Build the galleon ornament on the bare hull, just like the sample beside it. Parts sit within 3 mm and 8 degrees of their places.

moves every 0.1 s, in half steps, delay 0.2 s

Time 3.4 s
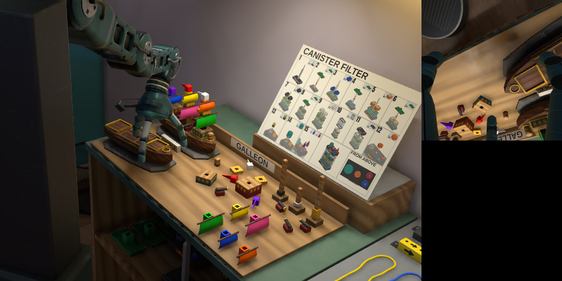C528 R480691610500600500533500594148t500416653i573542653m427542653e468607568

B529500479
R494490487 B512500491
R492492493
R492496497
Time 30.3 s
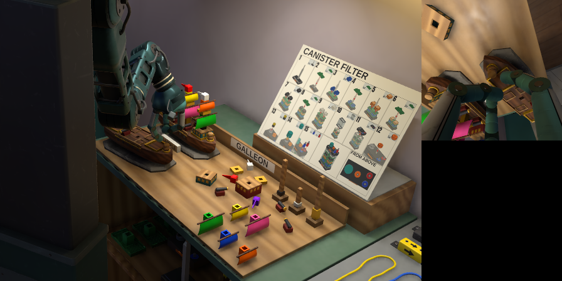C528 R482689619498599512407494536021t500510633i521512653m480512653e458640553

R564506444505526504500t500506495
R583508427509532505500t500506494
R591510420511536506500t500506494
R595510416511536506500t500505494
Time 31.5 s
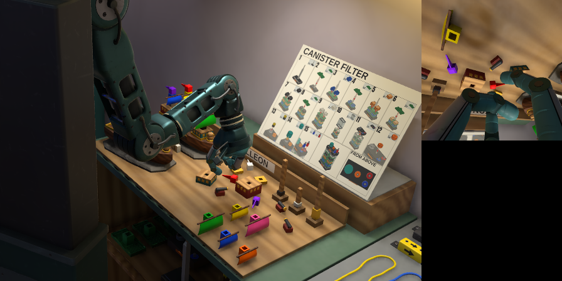C528 R528694579498596529446474580034t500528613i521512653m480512653e472646531

R595512416508536513500t500501498
R595514416508536513500t500500498
R591518420508534513500t500500497
R586524424507532511500t500500497
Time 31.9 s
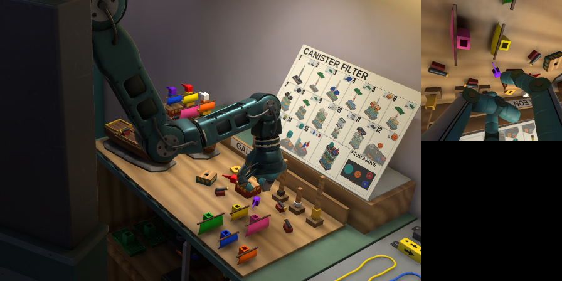C528 R550697560497593537474463589034t500529610i521512653m480512653e489641527

R558534448506522508500
R528540474502512505500
R506530494t500500499
Rt500500499
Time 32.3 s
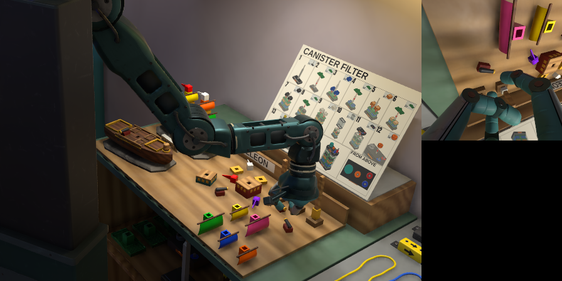C528 R564701547497590542493457590034t500529607i521512653m480512653e501634524

R499500502
hold
R498504499
R498520499498500499500
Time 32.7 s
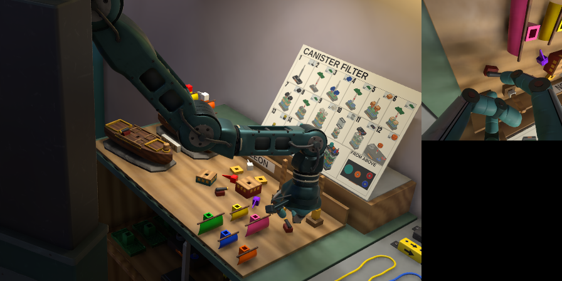C528 R565705546498590543495457590034t500529606i521512653m480512653e503633523

R497538501
R499546502
R502544501t500500499
R501528498
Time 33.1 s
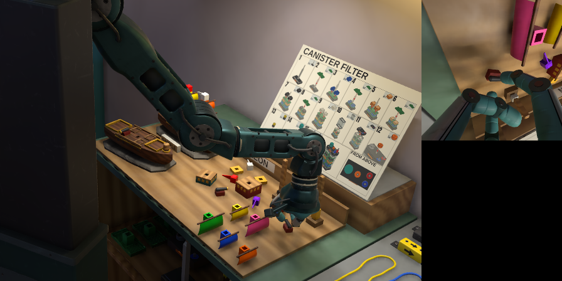C528 R565709546498591542495458591034t500529606i521512653m480512653e503632524

Rt500500501
hold
hold
hold
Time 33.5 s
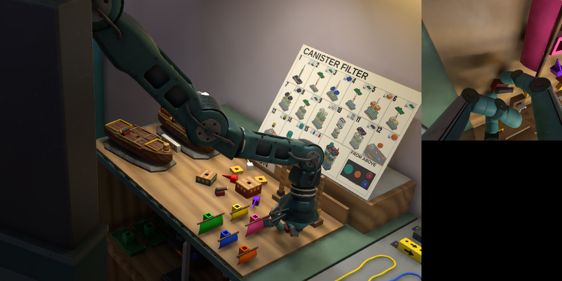C528 R565715546498591542495458591034t500529605i521512653m480512653e506630524

Rt500500499
Ri497499500m503498500
Ri494497498m506497498
R500500500t500500501
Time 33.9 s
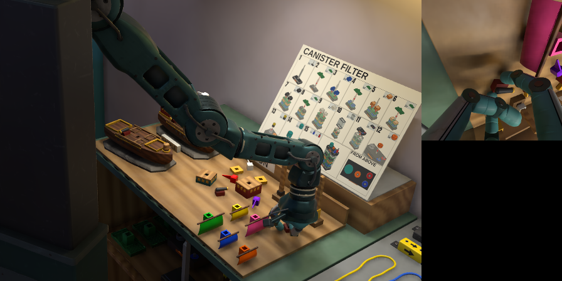C528 R565715546498591542495458591034t500529606i521512653m480512653e506630524

Rt500500501i494497498m506497498
Ri494497497m506497497
hold
Rt500500499
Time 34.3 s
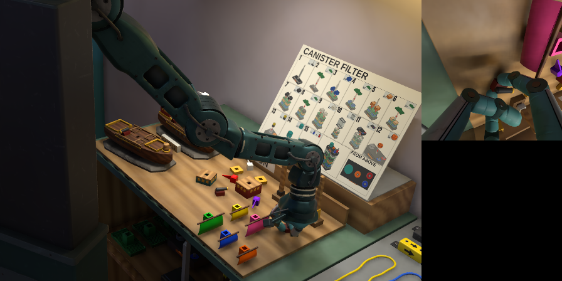C528 R565715546498591542495458591027t500529607i516509651m485509651e506630524

hold
hold
hold
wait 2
R499478502
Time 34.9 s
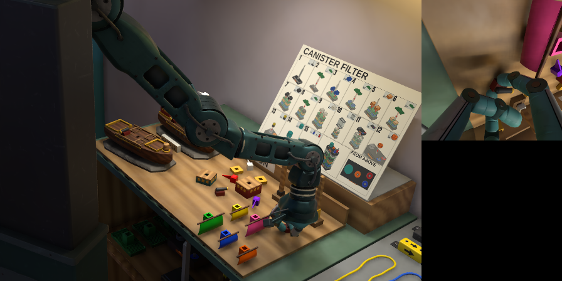C528 R565715546498591542495458591027t500530606i516509651m485509651e506630524

R497454508501502498500
R484440533503510491500
R464442562505518485500
R441458585507522486500
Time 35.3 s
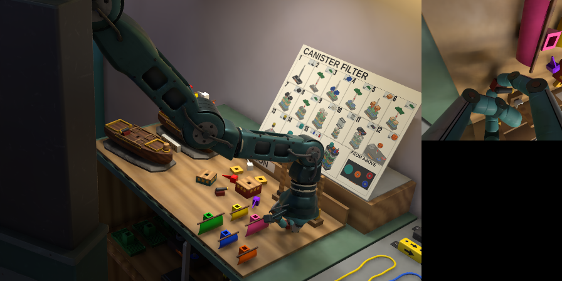C528 R565711547498591542495458591027t500529606i516509651m485509651e503632524

R428476598508524488500
R418488601509524493500
R418492596510522497500
R415490593511520500500
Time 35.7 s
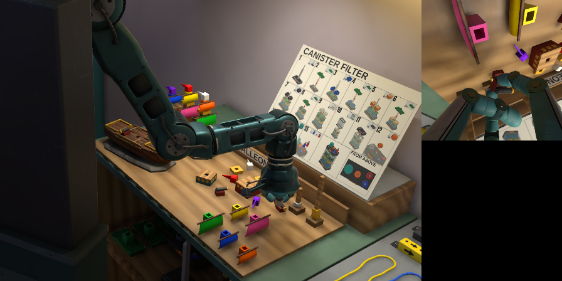C528 R555701562514589544504455589027t500530606i516509651m485509651e487641527

R413490591510520501500
R410490589509520503500
R410492587509518503500
R410490587509518505500
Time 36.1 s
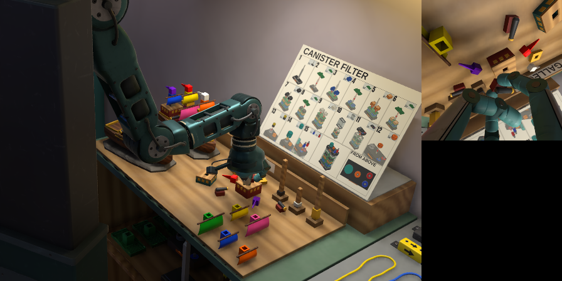C528 R536699584523585547518449584027t500530606i516509651m485509651e474646530

R409490585508518507500
R408490582507518509500
R406490582507516509500
R405490579505516510500
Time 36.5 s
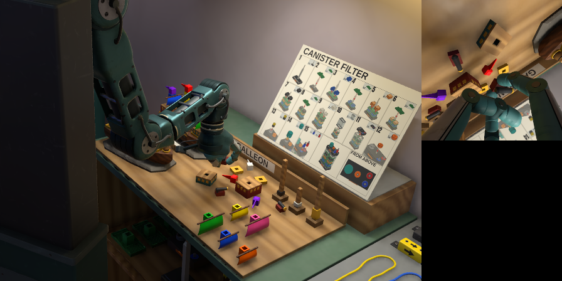C528 R520697599527583548529445579027t500529606i516509651m485509651e469646534

R403488578505518510500
R402490576503518510500
R400488575501518509500
R398490573499518510500
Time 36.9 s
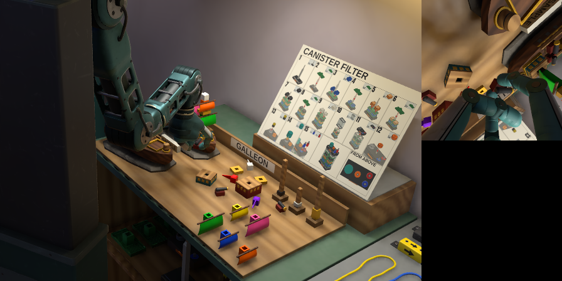C528 R500695615527583548542445572027t500530606i516509651m485509651e465644541

R399490573499520510500
R397492570497522509500
R395492570493522508500
R395494563489524507500
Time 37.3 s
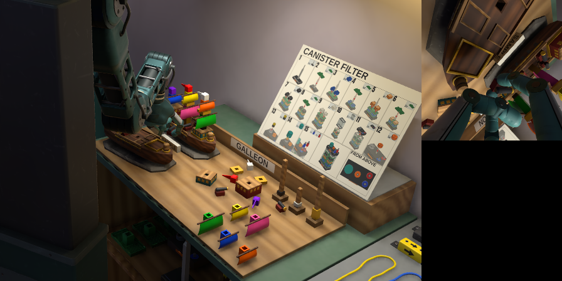C528 R479693631529585544554448566027t500529606i516509651m485509651e460640552

R401498554486524504500
R427512534487518502500
R457524513489510502500
R483524500
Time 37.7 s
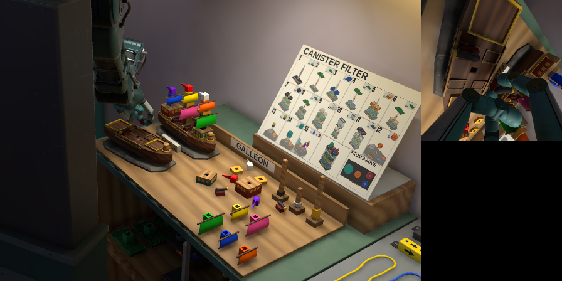C528 R458692643532589532567455559027t500530606i516509651m485509651e452629569

R496510499497502501500
hold
R503498499
hold
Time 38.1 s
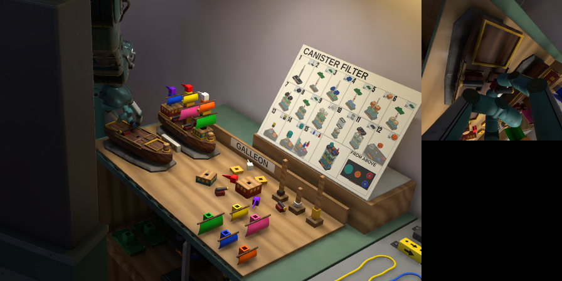C528 R452696645533591526570458558027t500529606i516509651m485509651e449622576

hold
R504504499509490505500
R507508498516480508500
R507512492518474508500
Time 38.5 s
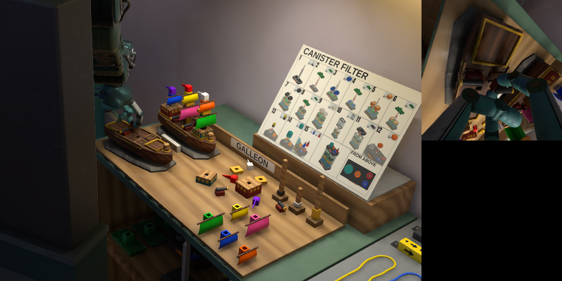C528 R453696645533591526570458558027t500530606i516509651m485509651e449622576

R506512496519476507500
R503518497511486504500
R502518501
R499512502
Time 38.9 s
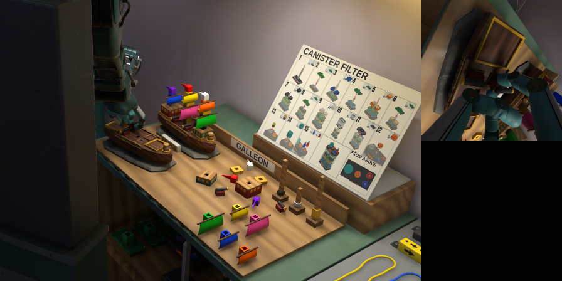C528 R454698644522588542563454563027t500530606i516509651m485509651e452632566

R499504502500500500500
Rt500500501
Rt500500499m503498499
Ri503501499m497501499
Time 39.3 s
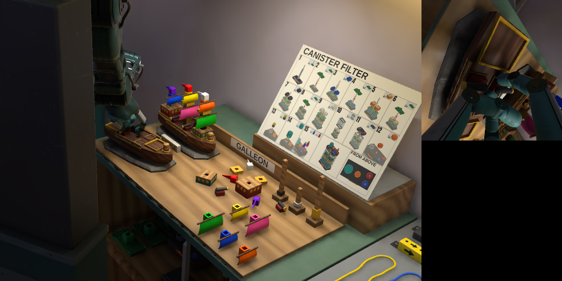C528 R454700645522588543562454563027t500529606i516509651m485509651e452631566

Rt500500499
Rt500500501
Ri503501499m497501499
Ri504502501m497502500
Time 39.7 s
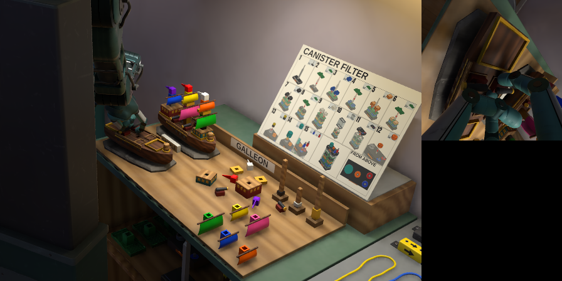C528 R453700645521588543562454563030t500530605i518510650m483510650e452631566

Ri506503502m496503501
Ri503502502m494503502
Rt500500499i502501501m494503502
Ri501501501m494503502
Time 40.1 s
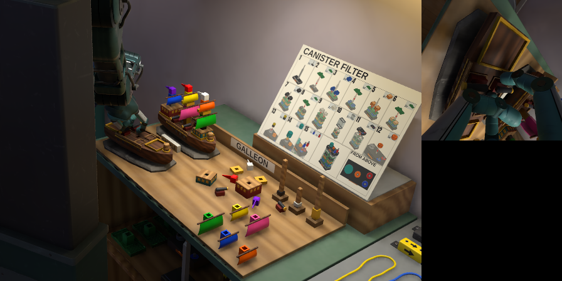C528 R454700645521588543562454563035t500529606i521512651m480511650e452631566

Rt500500501m495503502
Rt500500501m494503501
Rm494503501
Rm495503501
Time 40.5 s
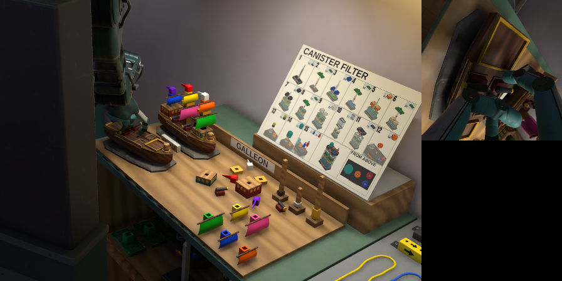C528 R454700645521588543562454563041t500530606i523513652m474515652e452631566

R500498500t500500499
R500476500m499500500
R505454498
R531448479504502499500t500500501m501499499
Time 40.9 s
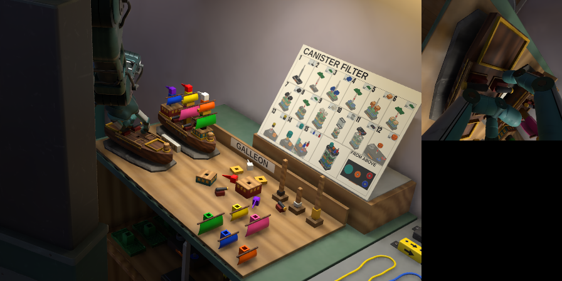C528 R454700645521588542562454563046t500530606i524514652m469518653e452632566

R559460457509506499500
R586482437513508498500
R599500429514510496500
R605512424510512495500t500500499
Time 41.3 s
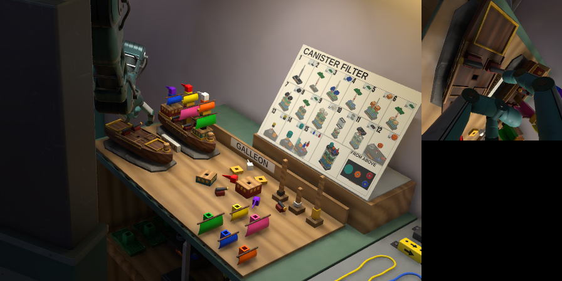C528 R459691641522587545563452561045t500530606i524514652m470518652e454636560

R607512425508512494500
R604512426506512494500
R604512426503514492500
R604510426501514492500
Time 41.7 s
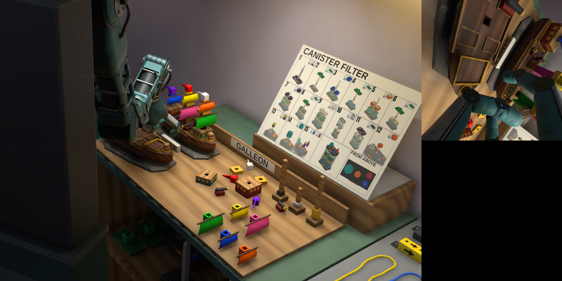C528 R483692624528582550566445551045t500530606i524514652m470517652e461645540

R604510426498514493500t500500501
R604510426496514492500
R605510429494516494500t500500499
R605510429491516495500
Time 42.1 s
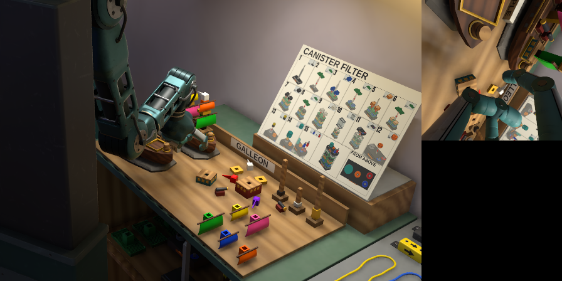C528 R502694611536580548568442545045t500530606i524514652m470517652e463647533

R605510429488516498500t500500499
R605510429487514500500t500500501
R605510429486514504500
R605510429485514506500
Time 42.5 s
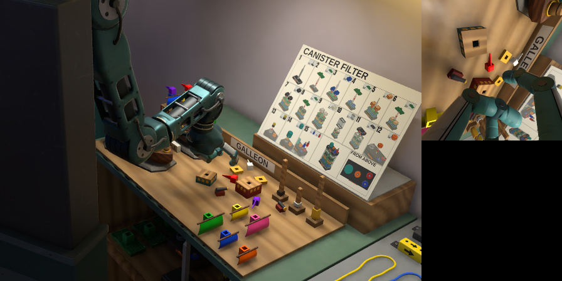C528 R523696596543581540571443541045t500530605i524514652m470517652e468647531

R605508429485514507500
R603508430484514509500
R594512435485514512500t500500499
R566524455489510509500
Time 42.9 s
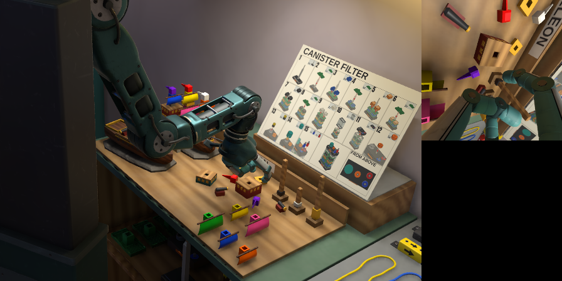C528 R548699579542587526578451539045t500530606i524514652m470517652e485641534

R534536476t500500501
R510528491t500500501
R501510498500500500500
hold
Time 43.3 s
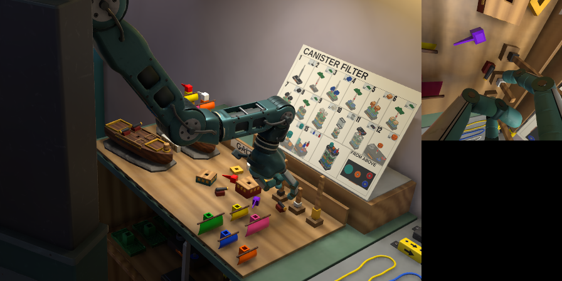C528 R559703570538591518582458538045t500530606i524514652m470517652e494636535

Rt500500499
Ri504502500
hold
Rt500500501
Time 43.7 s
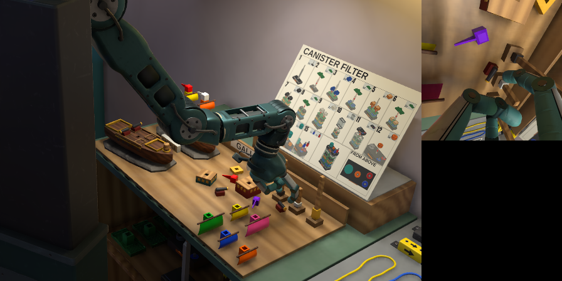C528 R559705570538591518582458538045t500530606i524514652m470517652e494636535

Ri504502500
hold
hold
Rt500500499
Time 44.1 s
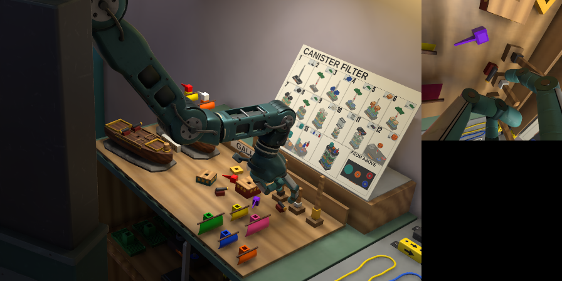C528 R559705570538591518582458538048t500530607i528516652m470517652e494636535

hold
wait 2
R499520502498502499500
R499540502
R499550502500502500500
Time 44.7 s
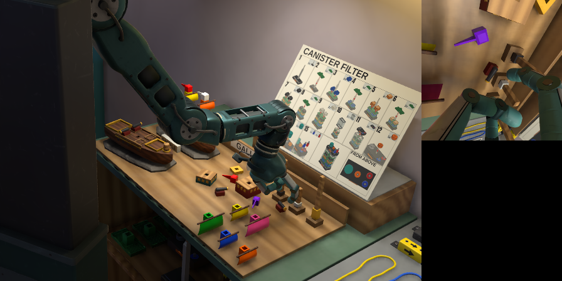C528 R559705570538591518582457538050t500530606i530517652m470517652e495635535

R500544500
R500526500
hold
hold
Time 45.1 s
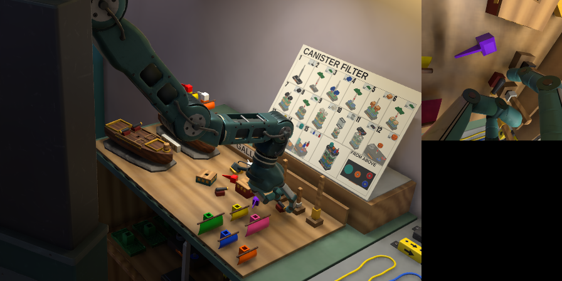C528 R559713571539591517583458537049t500530606i530517652m470517652e496634537

hold
Rt500500501i498499501m502499501
hold
Rt500499500i494497498m506497498
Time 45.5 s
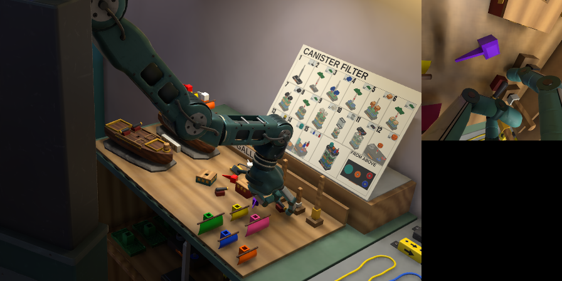C528 R559714571539590518583457537049t500530606i530517652m470517652e497634537

Ri494497498m506497498
Rt500500499i494497498m506497498
Rt500501500i494497498m506497498
Ri494497498m506497498
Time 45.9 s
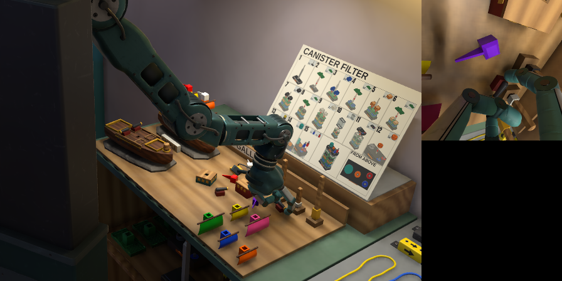C528 R559714571539591518583457537041t500529606i525514651m475515651e497634537

hold
hold
Rt500499500
Rt500499499
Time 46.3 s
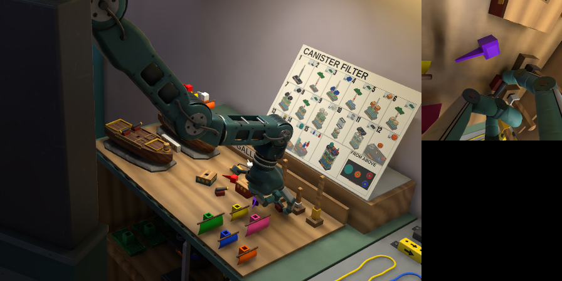C528 R559714571539591518583457537040t500530606i524514651m476514651e497634537

Rt500499500
R500496500
R500476500
R492454504501502498500
R460444524504512495500
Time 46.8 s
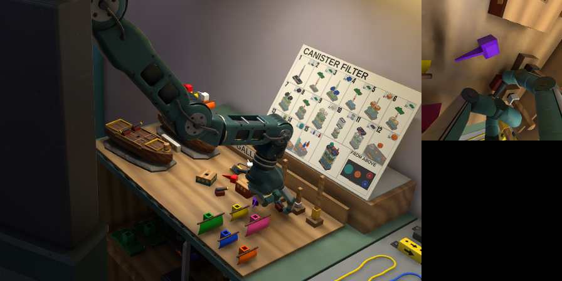C528 R559714571539591518583458537040t500529606i524514651m476514651e497634537

R425448546509522493500
R399456560513530494500
R390464566515532494500
R388472567515532499500
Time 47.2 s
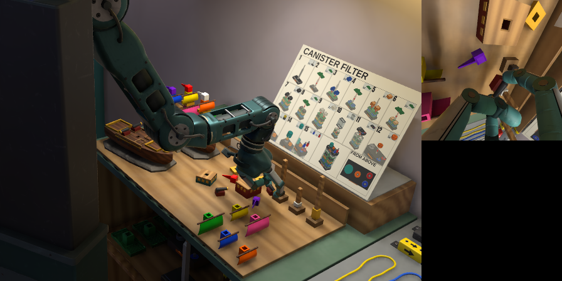C528 R550703576544588517584453526040t500529606i524514651m476514651e487640535

R388476565515532501500
R390478566513532505500
R390478568512532508500
R390476568511532510500
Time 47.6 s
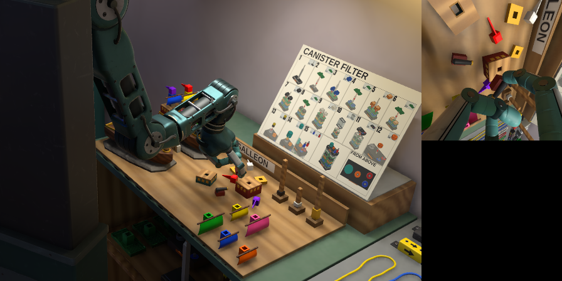C528 R527697590549586515587451502040t500529606i524514651m476514651e472645533

R390476568509532511500
R392476568506534513500
R393476569504534514500
R392476568497536514500
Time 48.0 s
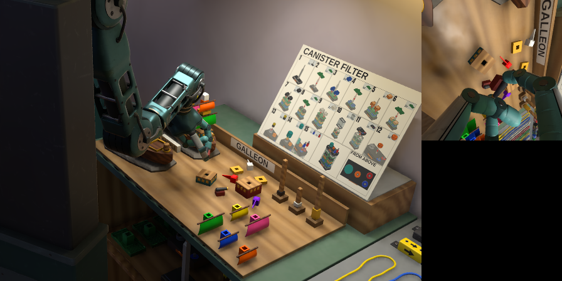C528 R502692605545589509588458476040t500529606i524514651m476514651e464646537

R392478568494536513500
R389488569490538511500
R392500568487540508500
R394512567483538505500
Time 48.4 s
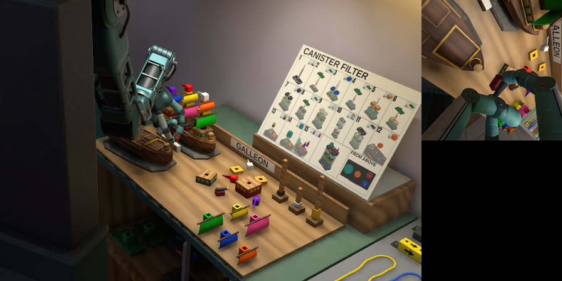C528 R479688619538592494582464455040t500529606i524514651m476514651e459641551

R405522560482534502500
R430534543485526501500
R460540524492516499500
R485530507
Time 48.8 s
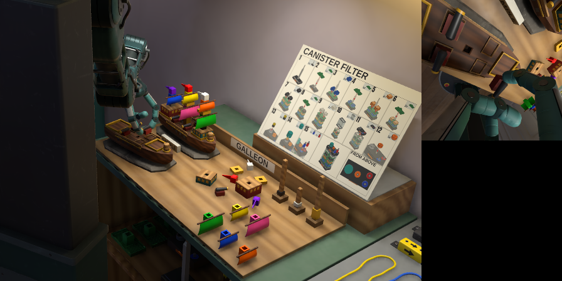C528 R461691630533591476571459443040t500529606i524514651m476514651e454632565

hold
R503502499501500503500
hold
hold
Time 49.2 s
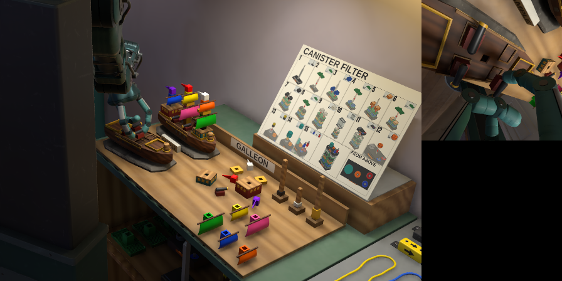C528 R457696632532590472568457440040t500529606i524514651m476514651e451626572

R501508503506496502500
R502516501511492504500
R503520499
R501516498
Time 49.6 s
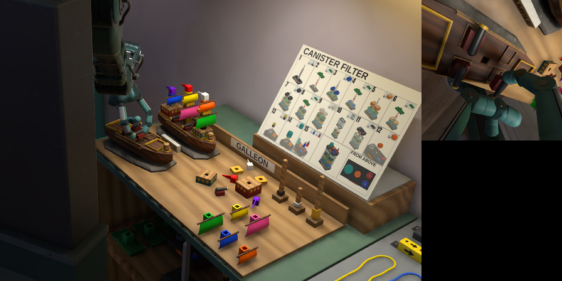C528 R458697632531592475570460440040t500529606i524514651m476514651e452627571

R500510500503500499500
hold
hold
hold
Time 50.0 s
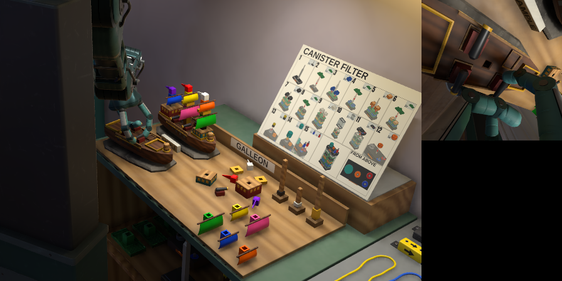C528 R458700632531593479571462440040t500529606i523514651m476514651e452629568

Ri503502500m497502500
Ri502501499m498501499
Ri502501499m498501499
Ri503502499m497502499
Rt500500499i504502500m496502500
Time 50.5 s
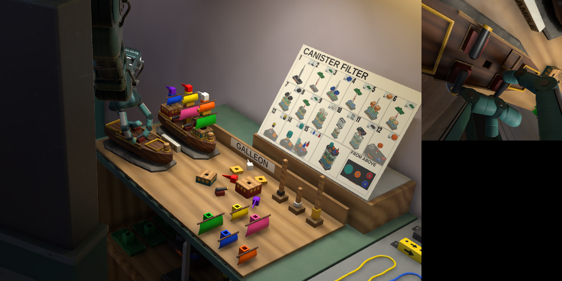C528 R458700632531593479571462440042t500529606i525514650m474515650e452629568

Ri505503501m496502501
Rt500500501i504502501m498501501
Rm500500501
Ri502501501m500500501
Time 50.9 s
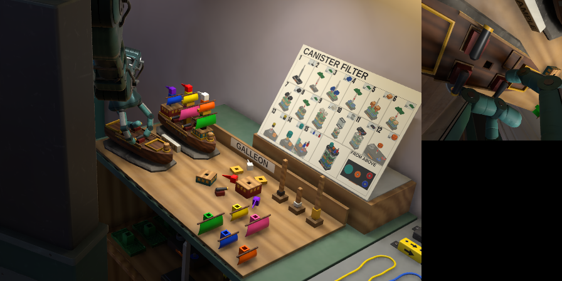C528 R458700632531593479571462440048t500529605i529517650m470517650e452629568

hold
Rt500500499m500500501
Ri501500501
R500496500
R500486500
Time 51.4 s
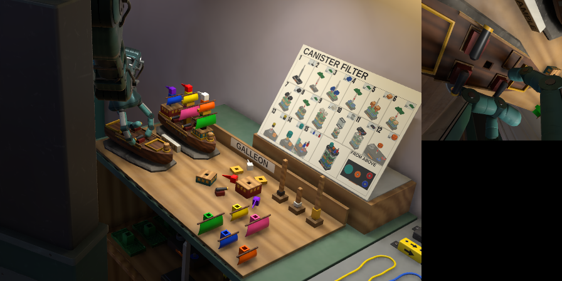C528 R458700632531593479571462440050t500529606i531518652m470517652e452629568

R500472500
R500458500
R500454500
R501470498
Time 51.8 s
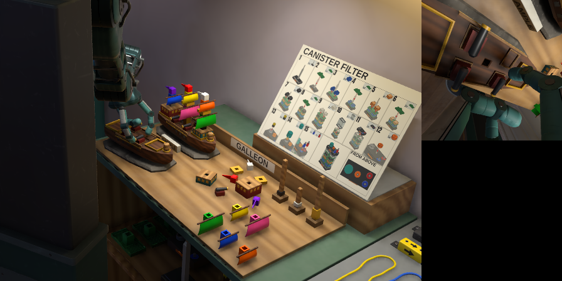C528 R458697632531593479571462440051t500529606i532519652m470517652e452630568

R501488498t500500499
hold
Rt500500501
hold
